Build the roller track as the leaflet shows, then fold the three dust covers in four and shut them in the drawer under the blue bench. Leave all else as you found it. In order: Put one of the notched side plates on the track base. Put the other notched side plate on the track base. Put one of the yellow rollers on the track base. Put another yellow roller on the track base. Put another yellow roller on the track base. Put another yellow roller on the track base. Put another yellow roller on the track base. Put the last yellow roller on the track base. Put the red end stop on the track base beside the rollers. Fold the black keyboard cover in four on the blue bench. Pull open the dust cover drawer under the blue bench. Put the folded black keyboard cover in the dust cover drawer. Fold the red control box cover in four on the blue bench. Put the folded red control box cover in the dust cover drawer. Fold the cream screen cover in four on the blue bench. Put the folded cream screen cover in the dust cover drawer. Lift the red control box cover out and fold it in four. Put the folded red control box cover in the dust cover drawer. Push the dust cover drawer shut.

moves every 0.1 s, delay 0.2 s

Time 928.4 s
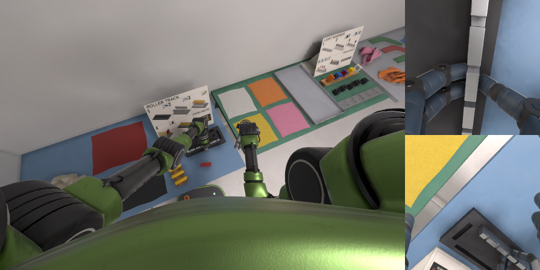C565 R557715347499600500469500405126t500425646i512574647m488574647e551653244 L501745342498600506538506407005t500511642i512489644m488489644e467634295 E491566

hold
hold
L499503498
L499502498
L499500498
L499498498
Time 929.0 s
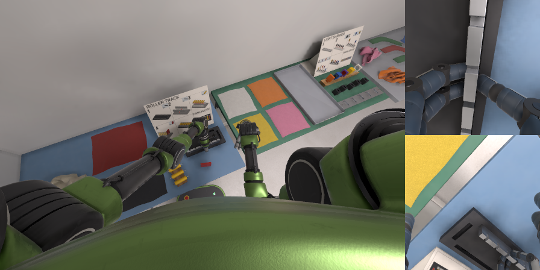C565 R557715347499600500469500405126t500425646i512574647m488574647e551653244 L501745342498600506538506408005t500510642i512488644m488488644e467633295 E491566

L499497498
L500496498
L500494498
L500493499i500520490m500520490
hold
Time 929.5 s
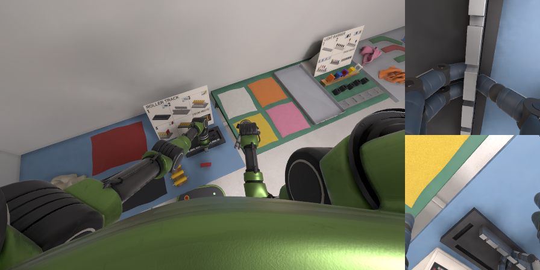C566 R558719344499600500470500405126t500425646i512574647m488574647e553657241 L502749339498600506538506408006t500510642i512488645m488488645e467640289 E491566

L499496499
hold
L499498499
hold
hold
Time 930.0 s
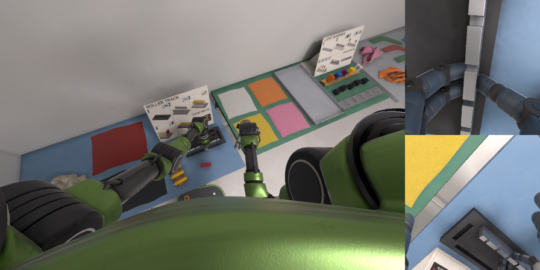C566 R558719344499600500470500405126t500425646i512574647m488574647e553657241 L502747339498600506538506408006t500510642i512488645m488488645e466641287 E491566

L499496499
L499494498
L499493499
L499492498
L499492499
L499493499
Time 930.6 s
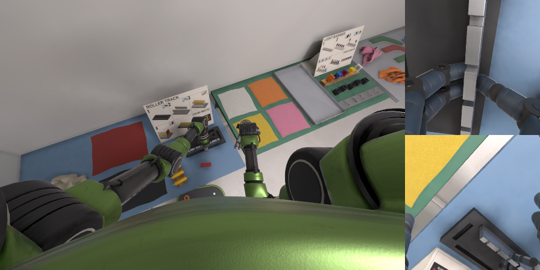C566 R558719344499600500470500405126t500425646i512574647m488574647e553657241 L502746339498600506538506408006t500510642i512488645m488488645e466642286 E491566

L499494499
L500496499
hold
hold
hold
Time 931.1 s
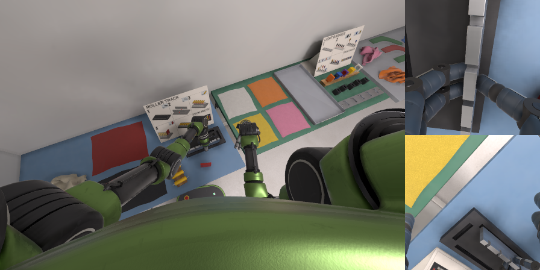C566 R558719344499600500470500405126t500425646i512574647m488574647e553657241 L502744339498600506538506408006t500510642i512488645m488488645e465644284 E491566

hold
Re500503501 L499497499e499504498
R500498499e500508501 Le497512494
Re500514500 Le495520491
Re500518500 Le495525489
R499499498e500519501 L499499499e495525490
R499500499e500517501 L500499499e496521493
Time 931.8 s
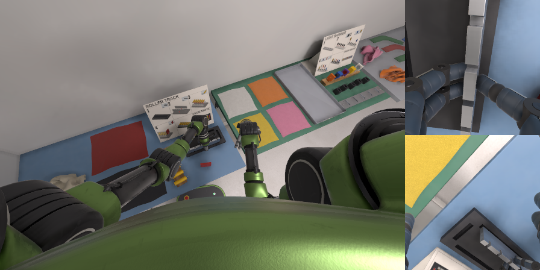C566 R559717344499600500470500405126t500425646i512574647m488574647e553657241 L502742339498600506538506408006t500510642i512488645m488488645e464645282 E491566

Re500512501 Le498514496
hold
hold
hold
hold
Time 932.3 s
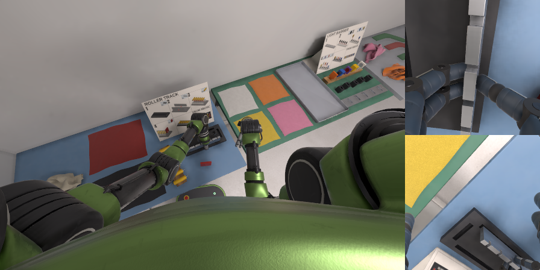C566 R560709343499600500470500405126t500425646i512574647m488574647e554654239 L503734337498600506538506408006t500510642i512488645m488488645e464644278 E491566

L499499499502500501500
L499499498504500501500
L500500498505500502500
L500501497505500502500
L500503497504500502500
L500504498503500501500t500479489i500521490
L500505499
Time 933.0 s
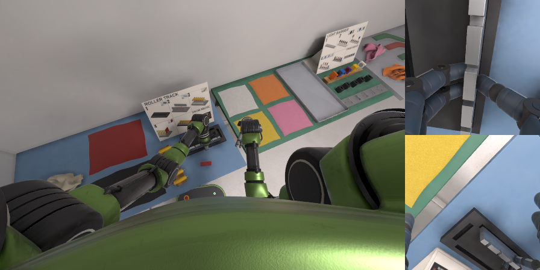C566 R560708343499600500470500405126t500425646i512574647m488574647e554654239 L503734337496599510538510408006t500510642i512488645m488488645e463645275 E491566

L499505499
L499506499
L499506499
L499505499
L499505498
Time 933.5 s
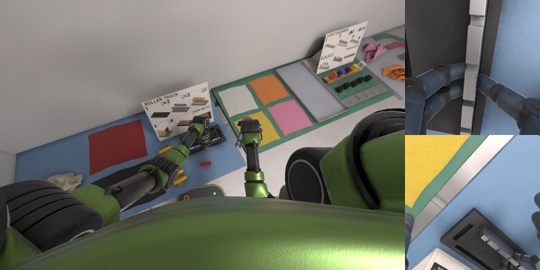C566 R560709343499600500470500405126t500425646i512574647m488574647e554654239 L503736337495599512537513408006t500510642i512488645m488488645e464645275 E491566

L499507498
L499507499
R499499499 L499505499
L499506499
L499508499
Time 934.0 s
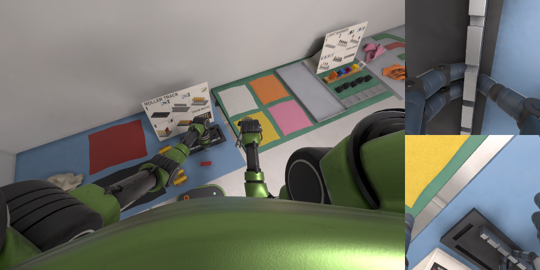C566 R557708343499600500470500405126t500425646i512574647m488574647e552653239 L501738337495599512538513408006t500510642i512488645m488488645e462644276 E491566

L499509499
L499510499t500478488i500519491m500519491
L499512499
hold
hold
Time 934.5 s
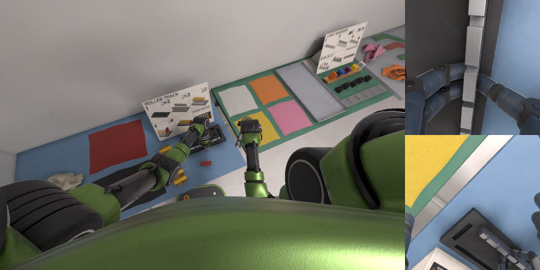C566 R557708343499600500470500405126t500425646i512574647m488574647e552653240 L501738338496599513538513408005t500510641i512488645m488488645e462644278 E491566

hold
hold
L498508499
L498506499
L498504499
L499503499
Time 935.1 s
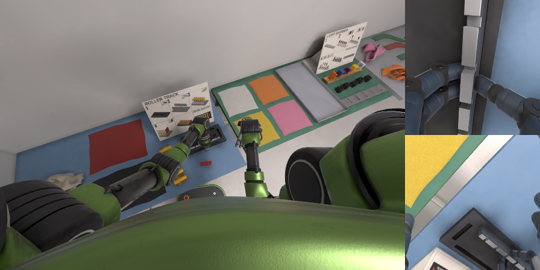C566 R557708343499600500470500405126t500425646i512574647m488574647e552653241 L501739338496599513538514408005t500508640i512486645m488486645e463643278 E491566

L499501499
L499500498
L499498498
L499496498
L499495499
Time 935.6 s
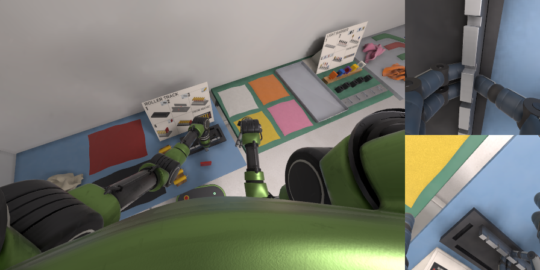C566 R557708343499600500470500405126t500425646i512574647m488574647e552653240 L501738337496599512538513408005t500508640i512486645m488486645e462644277 E491566

L499494499
hold
hold
L500497499
hold
